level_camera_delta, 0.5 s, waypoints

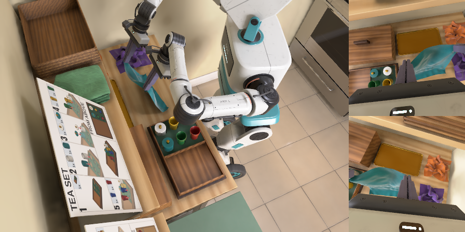R -199 1002 869, -41 88 -25, -52 0 85, 2. L -96 998 711, -46 87 -20, -40 0 92, 2. Base. Camera 1230, 2 87 49, 100 -3 0

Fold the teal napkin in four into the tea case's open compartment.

R490449508490511518501 L468450491492500518501 B500500500
